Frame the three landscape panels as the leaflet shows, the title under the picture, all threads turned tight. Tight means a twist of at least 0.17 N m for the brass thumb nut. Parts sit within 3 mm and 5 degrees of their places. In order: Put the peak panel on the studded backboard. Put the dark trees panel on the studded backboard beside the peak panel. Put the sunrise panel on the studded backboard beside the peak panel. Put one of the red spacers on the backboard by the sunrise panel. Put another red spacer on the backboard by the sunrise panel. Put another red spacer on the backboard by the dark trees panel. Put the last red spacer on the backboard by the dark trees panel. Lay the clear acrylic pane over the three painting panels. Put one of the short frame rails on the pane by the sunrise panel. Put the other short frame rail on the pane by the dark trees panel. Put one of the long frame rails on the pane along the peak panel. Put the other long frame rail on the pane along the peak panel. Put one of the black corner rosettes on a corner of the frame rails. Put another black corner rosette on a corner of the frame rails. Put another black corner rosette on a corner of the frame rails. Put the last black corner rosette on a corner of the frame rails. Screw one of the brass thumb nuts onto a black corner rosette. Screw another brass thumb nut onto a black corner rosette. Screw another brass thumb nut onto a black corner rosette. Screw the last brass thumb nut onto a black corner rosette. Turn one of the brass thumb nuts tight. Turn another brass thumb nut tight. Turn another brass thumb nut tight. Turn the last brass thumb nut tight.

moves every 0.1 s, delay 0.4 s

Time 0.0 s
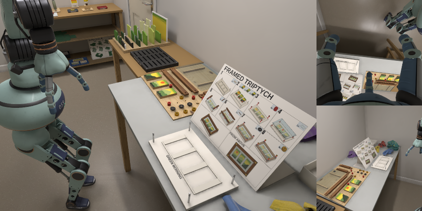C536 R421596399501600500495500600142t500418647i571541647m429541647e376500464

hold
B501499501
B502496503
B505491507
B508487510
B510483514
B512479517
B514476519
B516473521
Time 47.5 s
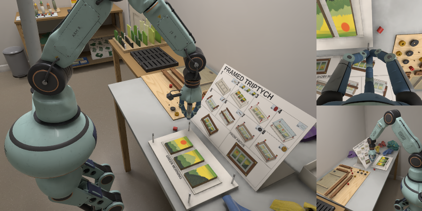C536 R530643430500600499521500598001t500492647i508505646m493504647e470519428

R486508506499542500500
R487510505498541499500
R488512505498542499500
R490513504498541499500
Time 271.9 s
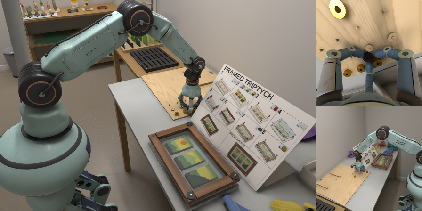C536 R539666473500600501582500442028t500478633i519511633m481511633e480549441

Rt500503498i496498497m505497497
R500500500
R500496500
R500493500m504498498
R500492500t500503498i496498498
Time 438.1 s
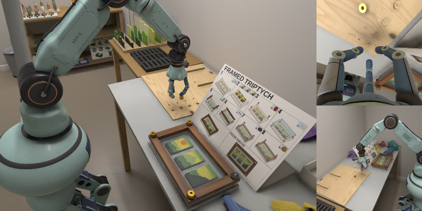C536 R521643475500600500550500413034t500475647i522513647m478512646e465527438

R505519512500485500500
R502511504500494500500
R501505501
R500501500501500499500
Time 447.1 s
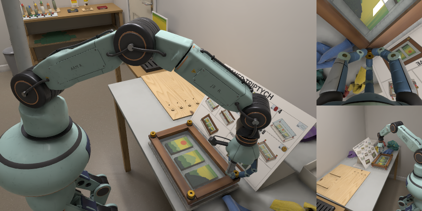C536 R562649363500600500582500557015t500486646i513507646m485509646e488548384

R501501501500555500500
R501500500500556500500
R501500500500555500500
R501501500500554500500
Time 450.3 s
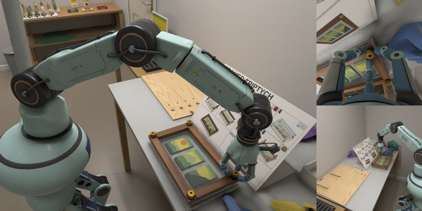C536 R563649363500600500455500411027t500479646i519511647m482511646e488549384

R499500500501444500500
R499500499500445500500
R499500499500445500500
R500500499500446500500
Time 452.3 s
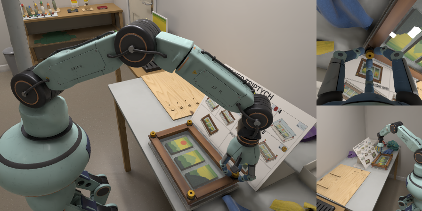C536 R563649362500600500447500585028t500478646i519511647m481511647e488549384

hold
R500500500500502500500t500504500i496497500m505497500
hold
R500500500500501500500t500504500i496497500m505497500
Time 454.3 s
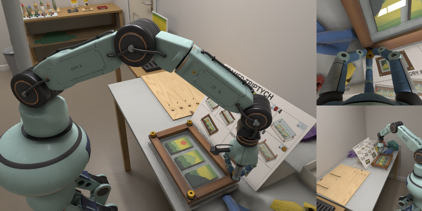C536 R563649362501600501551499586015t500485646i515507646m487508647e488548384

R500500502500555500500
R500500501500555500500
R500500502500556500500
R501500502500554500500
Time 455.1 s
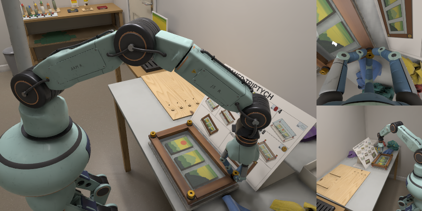C536 R562649363500600500580500440015t500486646i515508646m486508647e488548384

R502500500500555500500
R502500500500555500500
R501500500500554499500
R501500499500555499500
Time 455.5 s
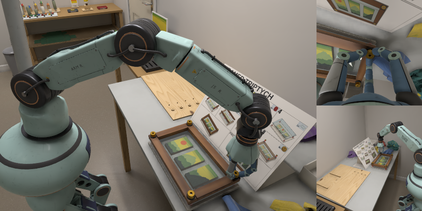C536 R562649363500600500510500401015t500486646i515508646m486508647e488548384

R501500499500555500500i482493491
R501500499500554500500
R501500499499551500500
R500500499500532500500
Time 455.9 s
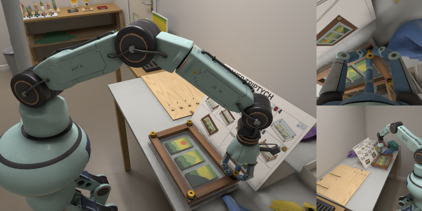C536 R563649363500600501433501426015t500486646i515508646m487508647e488549384

R500500500500512500500
Rt500509496i484493493m516493492
Rt500507497i487495494m514495493
Rt500505497i490496495m511496495
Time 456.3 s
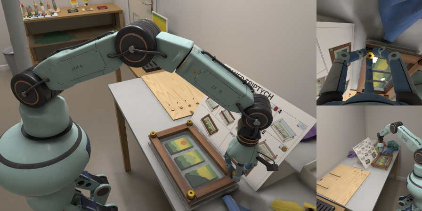C536 R563649363500600500400500497015t500486646i515508646m486508647e488549384

R500500499500499500500t500502499i496499499m504498499
R500500499500498500500t500499500i501500500m499500500
Rt500497500i503501500m498501500
R500500500500496500500t500496499i504502499m497502499
R500500501500477500500t500497500
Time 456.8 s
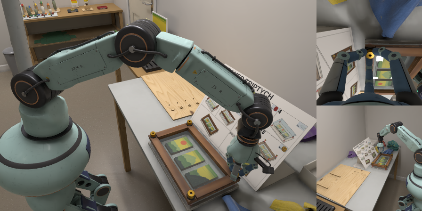C536 R563649363500600500400500507016t500485646i515508647m486508647e488549384

R500500501500458500500m498502500
R500500501500449500500t500499500m498502500
R500500501500446500500t500498500
R499500501500444500500t500498501
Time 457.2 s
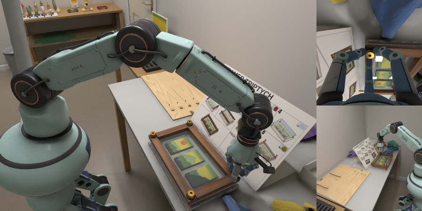C536 R563649363500600500400500503022t500482646i517510647m484509647e488549384

R499500500501445500500
R499500500501445500500
R499500500500445500500
R499500500500445500500
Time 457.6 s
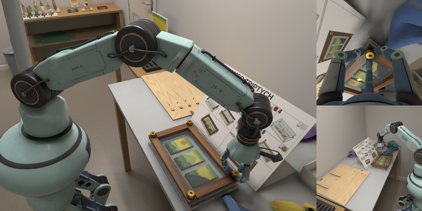C536 R563649363500600500422500437027t500480646i519511646m481511647e488549384

R499500500500446500500
R499500499500445500500
R500500499500444500500
R500500499500446500500
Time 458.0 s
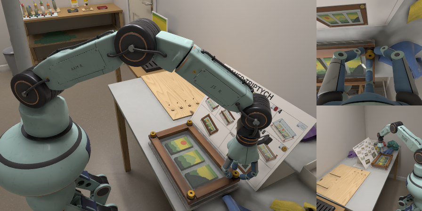C536 R563649363500600500496500400028t500478647i519511646m481511647e488548384

R499500500500446500500
R499500499500445500500
R500500499500445500500
R501500499500446500500
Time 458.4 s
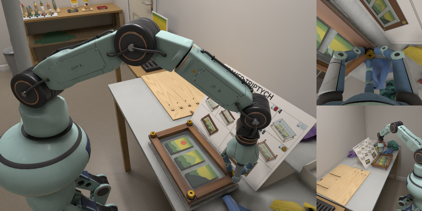C536 R562649363500600500571500430028t500478647i519511646m481511647e488548384

R501500499500444500500
R500500499500444500500
R500500500500445500500
R501500500500446500500
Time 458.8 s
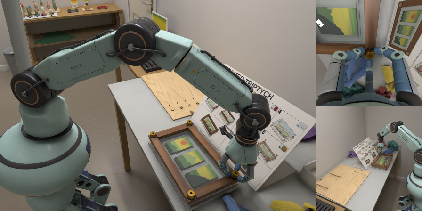C536 R562649363501600500600499504028t500478647i519511646m481511647e488548384

R501500500500445500500
R501500500500445500500
R501500500500445500500
R501500500500445500500
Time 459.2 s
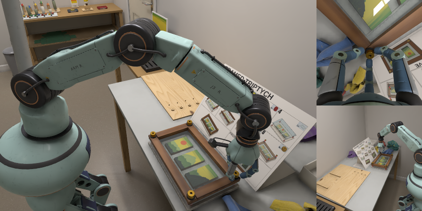C536 R562649362501600501564499577028t500478647i519511646m481511647e488548384

R501500500500446500500
R500500501500445500500
R500500501500449500500
R500500500500468500500
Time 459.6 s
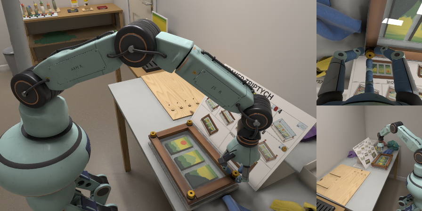C536 R563649362500600501486499599028t500478647i519511646m481511647e488549384

hold
hold
hold
Rt500505500i496498501m505497500
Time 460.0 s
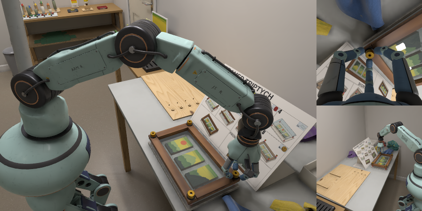C536 R563649363500600501418500558028t500478647i519511646m481511647e488549384

R501500500500502500500
Rt500506500i496498500m505497500
Rt500506500i495497500m501499500
R500500500t500505499i499500499
R500500500500503500500t500501499i497499498m503498498
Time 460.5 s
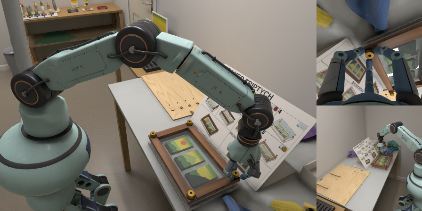C536 R563649362500600501413500550026t500480647i519510646m482511647e488549384

R500501500500522500500t500506497i491495495m510494495
R499501500500542500500t500510494i485491492m516491491
R499500499500551500500t500512494i483491491m516490491
R499500499499554500500t500513494i482492491m516490491
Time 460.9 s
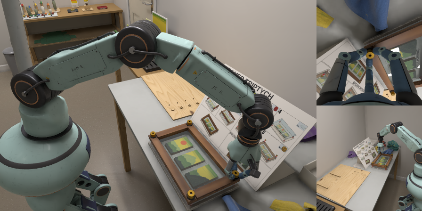C536 R563649362500600501414500551019t500486647i516509648m484510648e488549384

R498499499499555500500
R498499500500555500500t500512494m516490491
R498500500500555500500
R499500501500555500500
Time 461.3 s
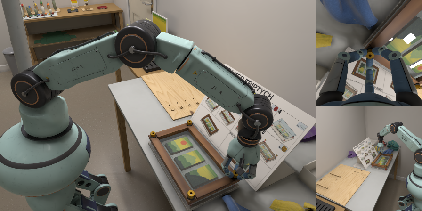C536 R563649362500600501452499588016t500486646i516507646m486509646e488549384

R499499501500554500500
R499499501500554500500
R499500501500555500500
R499500502500555500500
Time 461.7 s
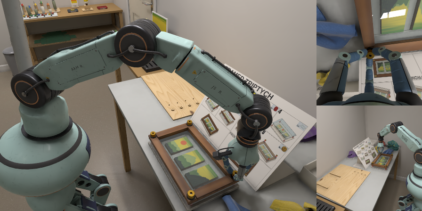C536 R563649362500600500533500594016t500487646i515508646m486509646e488549384

R500499502500555500500
R500500502500555500500
R500500502500555500500
R501499502500555500500
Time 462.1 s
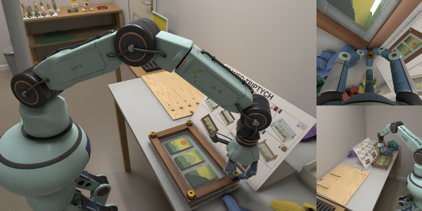C536 R562649362500600500592500540016t500487646i516508646m486508646e488548384

R501500501500555500500
R501500501500555500500
R501500501500556500500
R502500501500555499500
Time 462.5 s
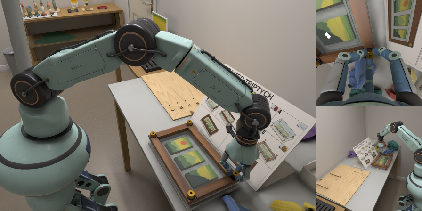C536 R562649363500600500591500459016t500487646i515508646m486509646e488548384

R502500500500554499500i482492491
R502499500500555500500
R502500500500555500500
R501500499500555500500
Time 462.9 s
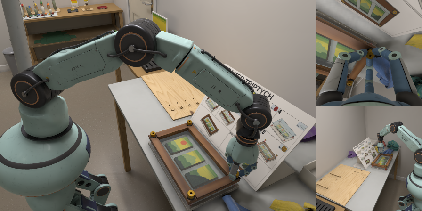C536 R562650363500600500530501405016t500487646i515508646m486509646e488549384

R501499499500556500500
R501500499500555500500
R501500499499555500500
R500500499500551500500
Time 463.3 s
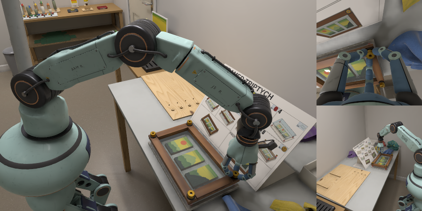C536 R563650363500600501451501413016t500487646i515508647m486509646e488549384

R500500499500532500500
Ri481492490m515489491
Rt500510495i484494492m513491493
Rt500508496i486495493m511493494
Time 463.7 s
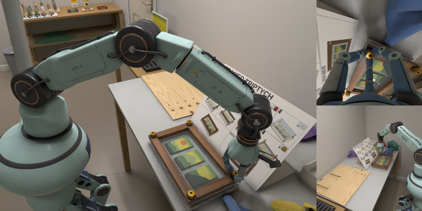C536 R563650363500600500402500479016t500487646i515508647m486509646e488549384

Rt500506497i489496495m509495496
Rt500502499i496498499m503498499
R500500500500499500500t500499500i501500500m499500500
Rt500497500i503501500m498501500
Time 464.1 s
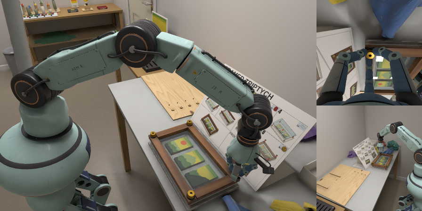C536 R563650363500600500400500507016t500487646i515509647m486508647e488549384

R500500500500495500500t500496499i504503499m496502499
R500500500500477500500t500493499i504503499m496503499
R500500500500458500500t500495500i501501500m497502500
R500500501500449500500m499501500
R499500501500445500500
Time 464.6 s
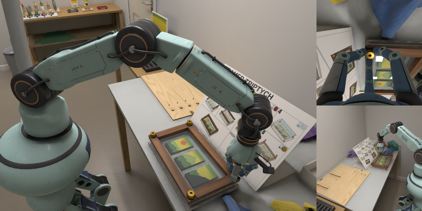C536 R563649363500600500400500506020t500484647i517509647m484509647e488549384

R499500501500446500500
R499500501500445500500
R500500500500446500500
R500500500500446500500
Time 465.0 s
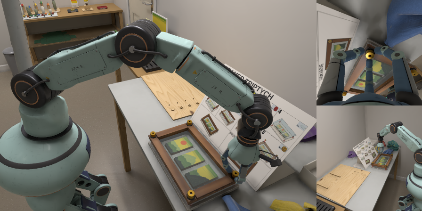C536 R563649363500600500412500453029t500478646i520511647m481511646e488549384

R499500500501445500500
R499499500501445500500
R499500499500445500500
R499500499500445500500
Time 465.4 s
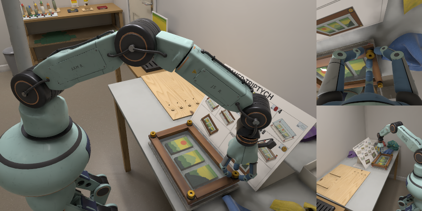C536 R563650363500600500474500403028t500478646i519511647m481511646e488549384

R499500499500445500500
R500500499500445500500
R500500499500446500500
R500500499500446500500
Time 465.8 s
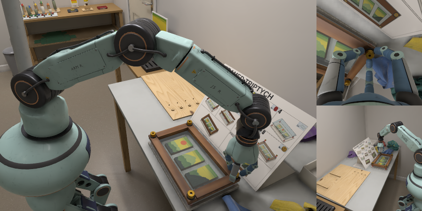C536 R562649363500600501554500416028t500478646i519511647m481511646e488548384

R500500500500445500500
R500500500500445500500
R500500499500446500500
R501500499500445500500
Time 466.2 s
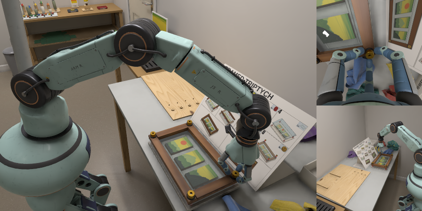C536 R562649363500600501599500484028t500478646i519511647m481511646e488548384

R501500500500446500500
R501500500500445500500
R501500500500445500500
R501500500500445500500
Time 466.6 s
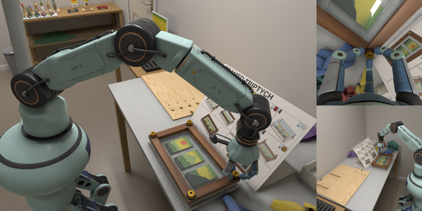C536 R562649362500600501578499562028t500478646i519511647m481511646e488548384

R501500500500445500500
R500500500500444500500
R500500501500445500500
R501500501500449500500
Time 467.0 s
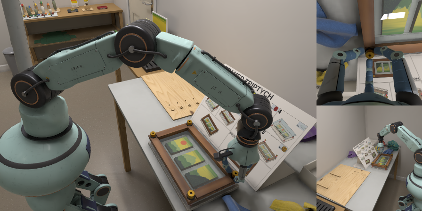C536 R563649362500600501507499600028t500478646i519511647m481511646e488549384

R501500500500469500500
R500501500500490500500
hold
R500500500
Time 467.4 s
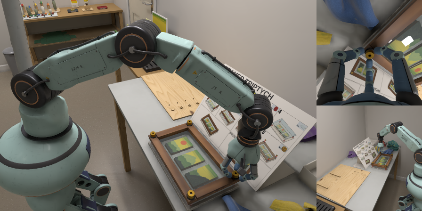C536 R563649362500600500431500572028t500478646i519511647m481511646e488549384

Rt500504500i495498500m504498500
hold
R500500500500501500500t500504500i495497500m504497500
Rt500504500i499499499m504497500
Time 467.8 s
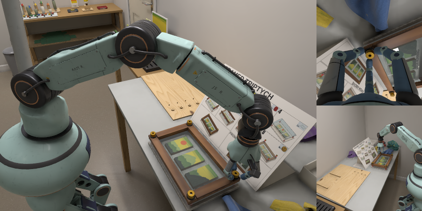C536 R563650363500600500414500550028t500478646i519511647m481511646e488549384

Rt500504500i500500499m504497500
Rt500504501m500500499
R500500500500504500500t500501499i496498498m504498498
R500500499500523500500t500505497i489494495m510494495
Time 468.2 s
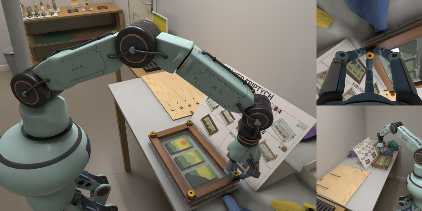C536 R563649362500600500414500551020t500482646i516509647m484509647e488549384

R499500499500542500500t500510494i483490491m516490491
R499500499500551499500i484492492
R500500499500554500500t500511494i483492491m516490490
R499500500500556500500
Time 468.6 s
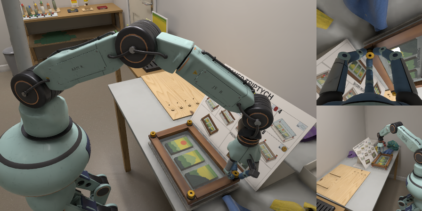C536 R563649363500600500418500557019t500485647i516509646m485509647e488549384

R499500500500555500500
R499499500500555500500t500510495
R499499500500556500500
R499500500500554500500
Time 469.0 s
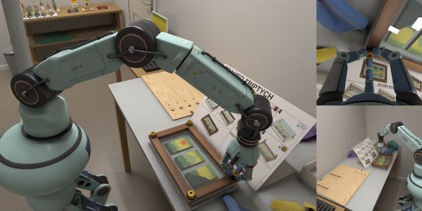C536 R563650362500600501481499598016t500486645i515507646m486509646e488549384

R499500500500554500500
R499499501500555501500i483494492m516490491
R500499501500555501500
R500500501500554500500
